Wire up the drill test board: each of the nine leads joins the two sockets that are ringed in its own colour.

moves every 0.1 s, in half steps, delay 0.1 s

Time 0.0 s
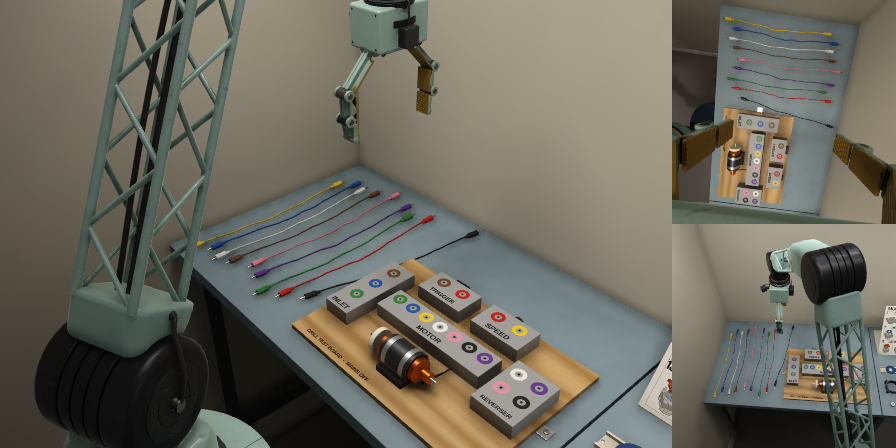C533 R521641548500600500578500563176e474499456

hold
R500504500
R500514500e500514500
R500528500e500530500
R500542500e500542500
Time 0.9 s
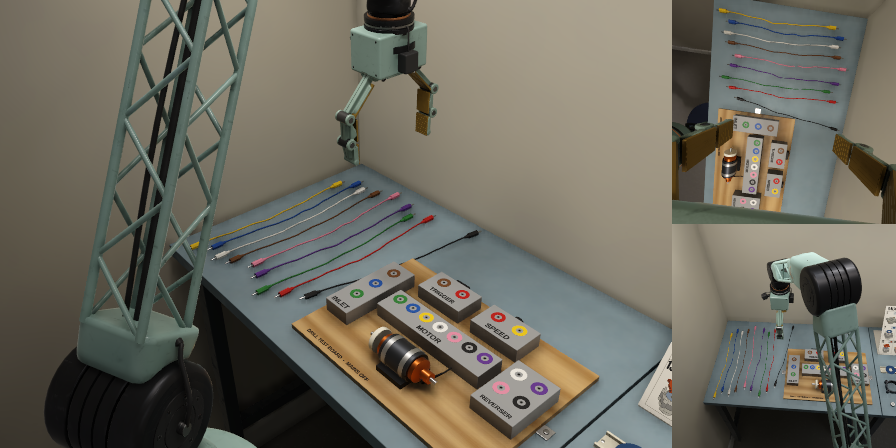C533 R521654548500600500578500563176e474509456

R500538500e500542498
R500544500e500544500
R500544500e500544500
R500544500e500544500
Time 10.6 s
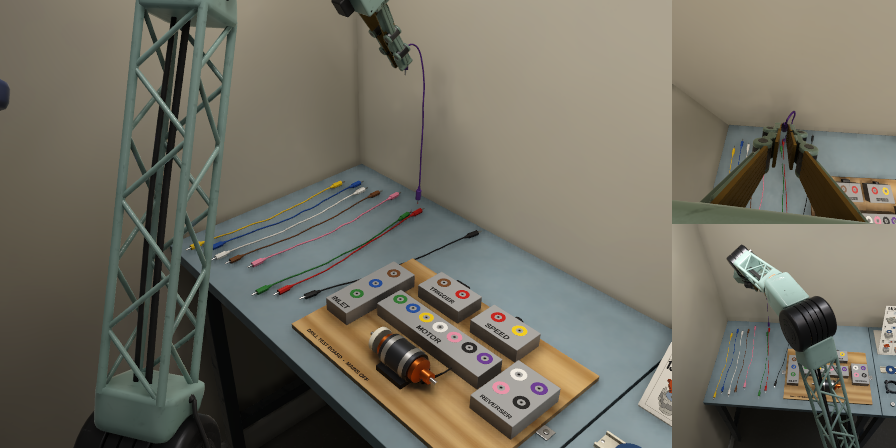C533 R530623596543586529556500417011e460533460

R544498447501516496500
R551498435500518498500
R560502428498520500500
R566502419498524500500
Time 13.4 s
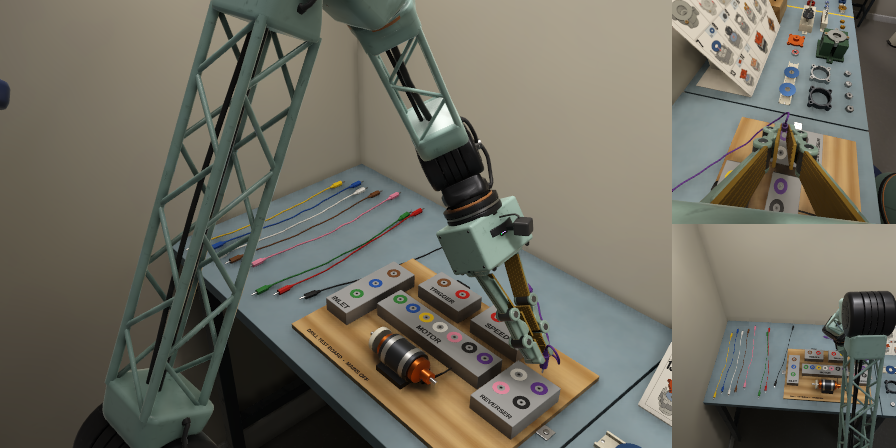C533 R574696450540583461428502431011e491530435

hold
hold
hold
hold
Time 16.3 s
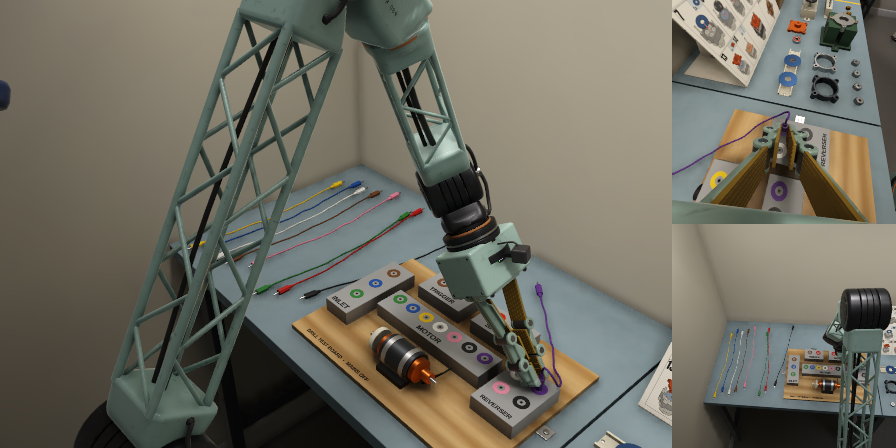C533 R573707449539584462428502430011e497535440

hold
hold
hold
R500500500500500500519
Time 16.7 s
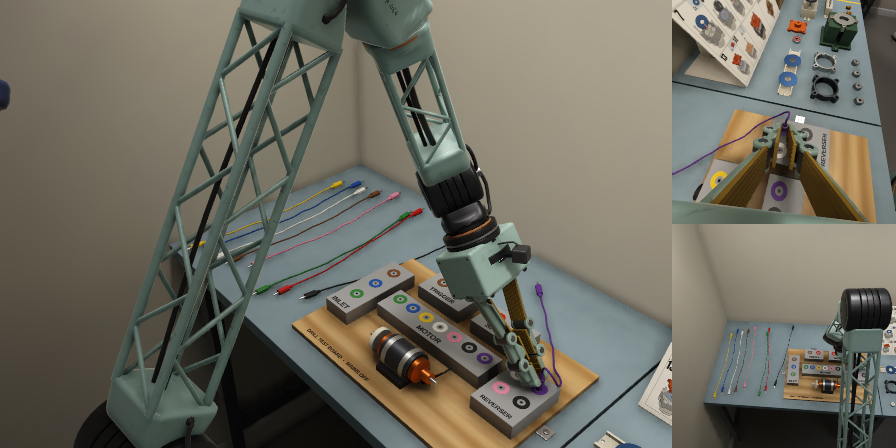C533 R573707449539584462428502431011e497534440

hold
hold
hold
hold
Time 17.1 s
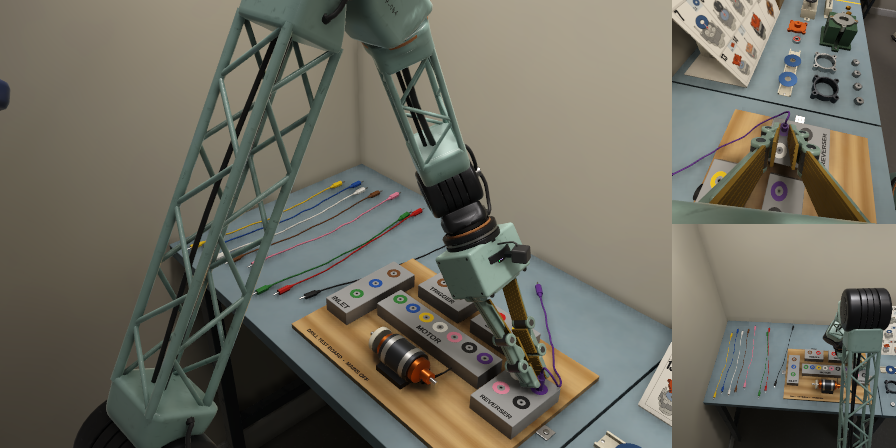C533 R573707449539584462428502431023e497534440

hold
hold
R489486510500498498500
R477468522501496496500
R463442538508496497500
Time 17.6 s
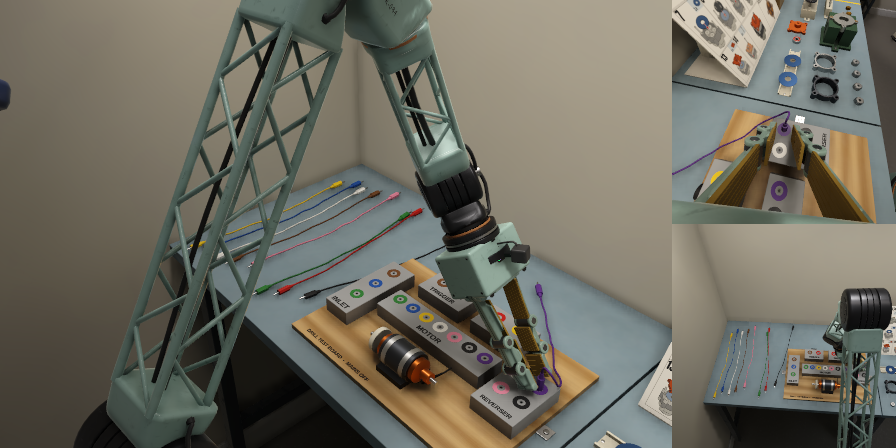C533 R573706450539584462428502430031e496534440

R461428549514500502500
R469422549524510510500
R487428545531520517500
R508440537536526523500
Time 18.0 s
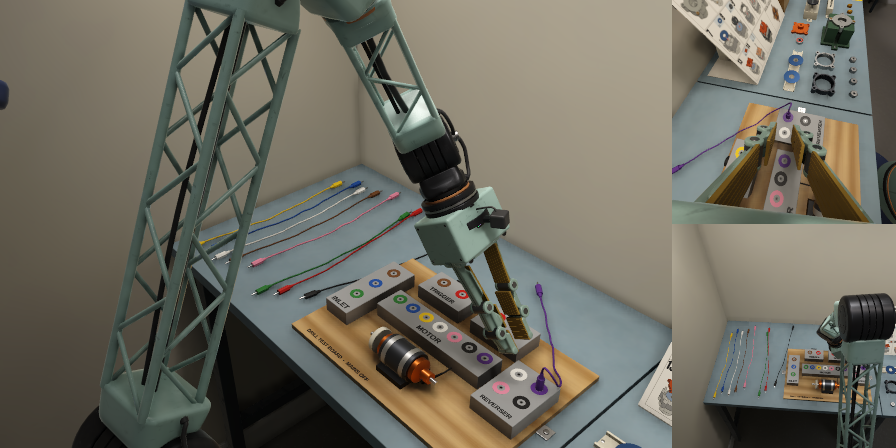C533 R565692459539587470428509431031e482526431

R522450535538528524500
R536462533541526526500
R543474532542524526500
R549488529542524524500
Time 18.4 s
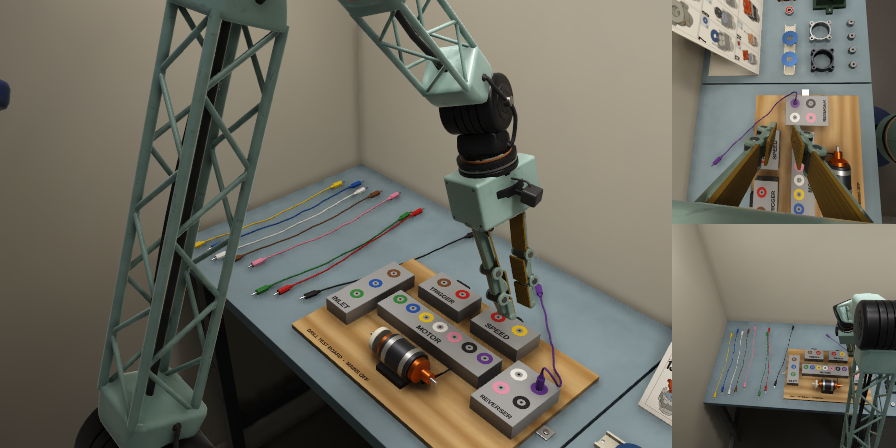C533 R568681466520597488415512449031e482522420

R548498525544524523500
R548506525546522521500
R548512525545522517500
R547520527545522515500
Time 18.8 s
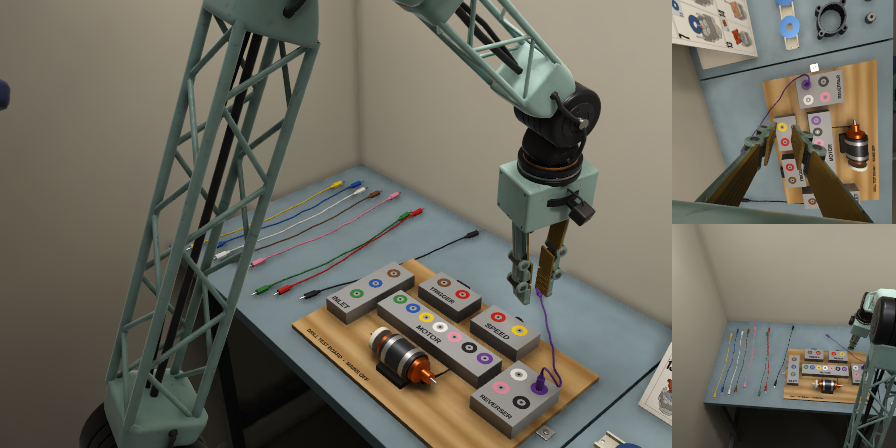C533 R578680472504599515406509467031e492525414

R543524528545522515500
R539532530545522513500
R536540535544522509500
R530548536538522508500
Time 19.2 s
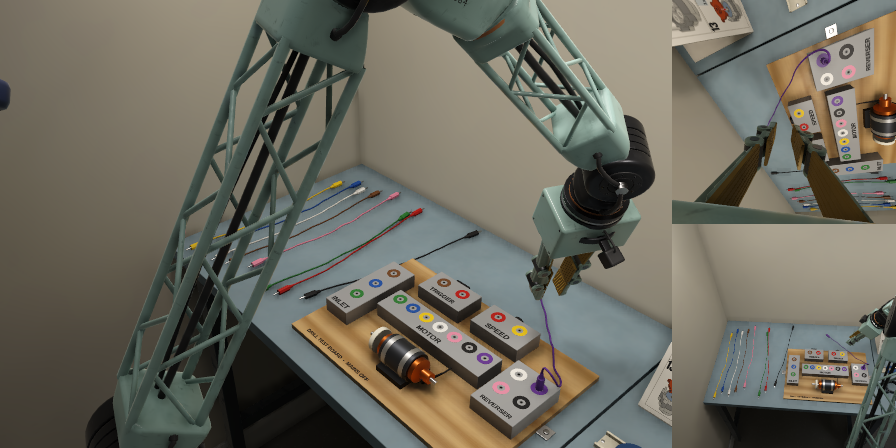C533 R586685478497590543401505484031e506530410

R527556532531520507500
R518556524523516504500
R512548512515512504500
R505528505509508503500
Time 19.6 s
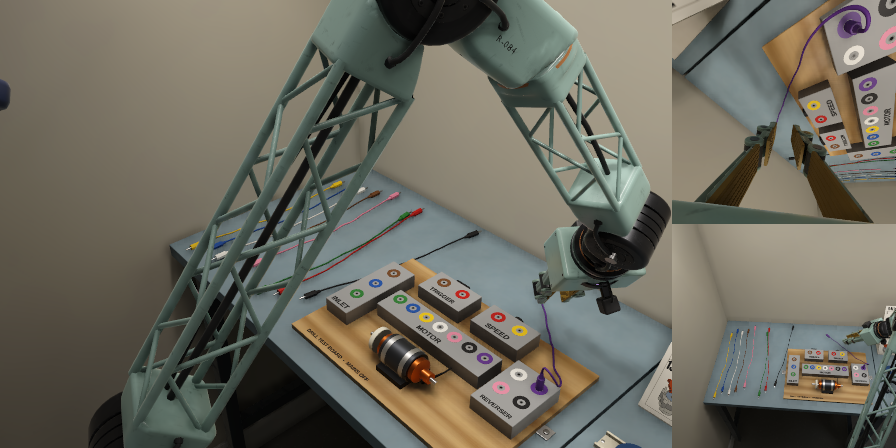C533 R591696485499579561400501498031e520538410

hold
hold
hold
R500502500
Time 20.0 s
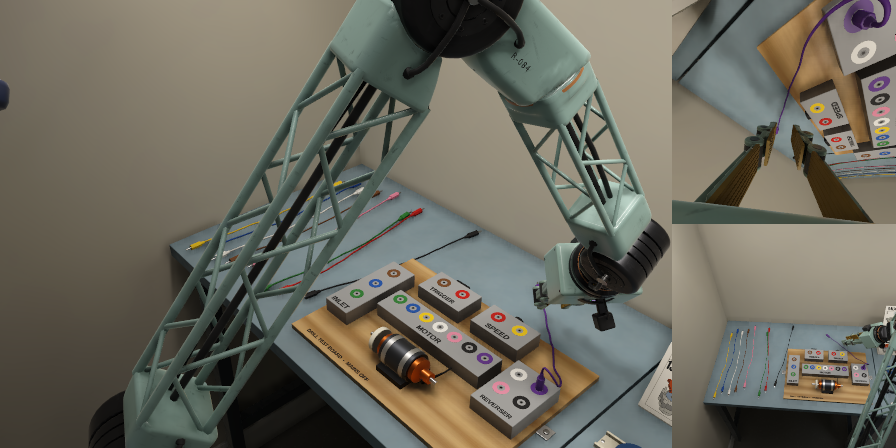C533 R592699485501576564400500501031e524540410

hold
hold
R503506518504500499500
R507514543512500500500
R509526567522506501500
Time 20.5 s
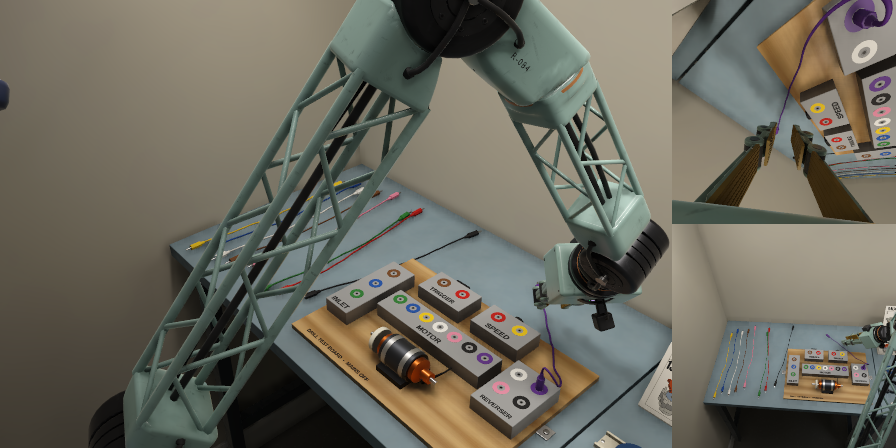C533 R592700487501576565400500501031e525540410

R510534577531512501500
R511540583534516497500
R511546585532516495500
R510548575523512494500
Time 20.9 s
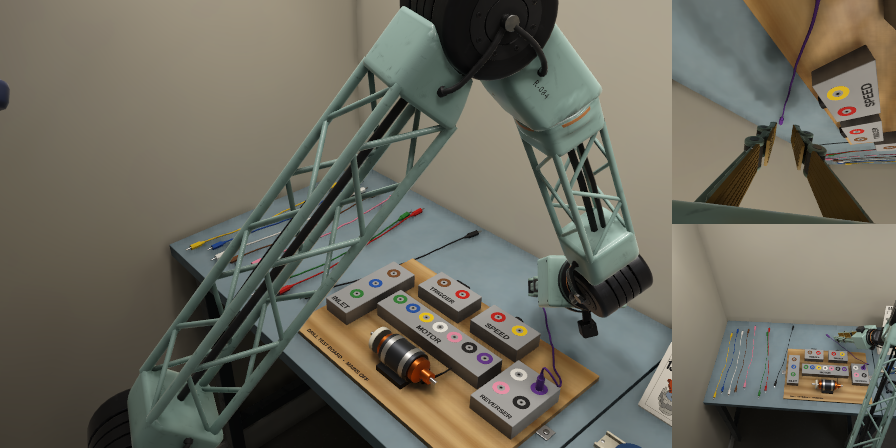C533 R594707502505563577400499507031e535550418

R510552563514506496500
R507546543
R504538526502500500500
R502520510
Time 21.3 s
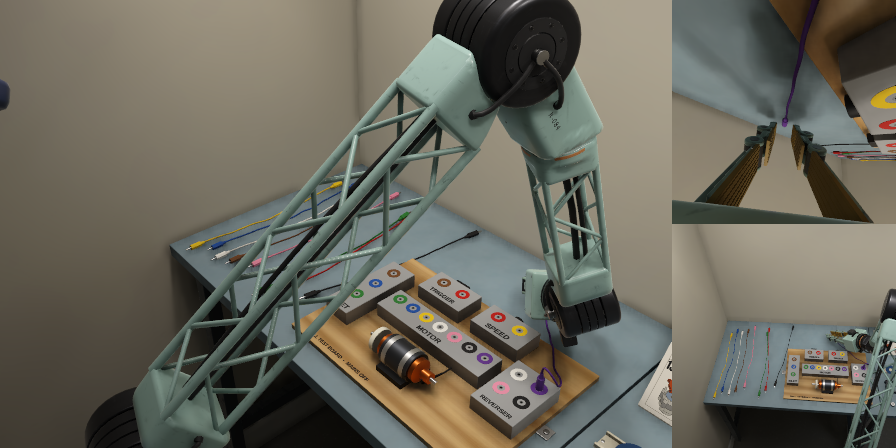C533 R596717516510555583401500512031e544561428

hold
R500500500500500500500
hold
hold
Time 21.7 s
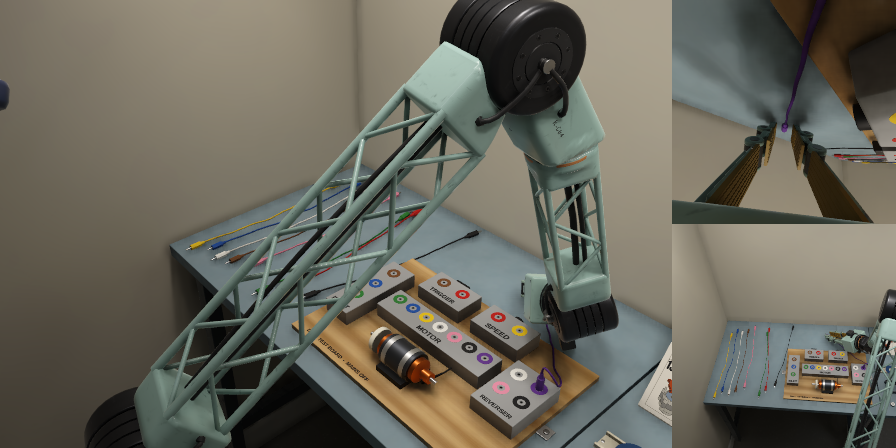C533 R596719517510555583401500512031e546564429

R500502500500500500469
hold
hold
R500500500
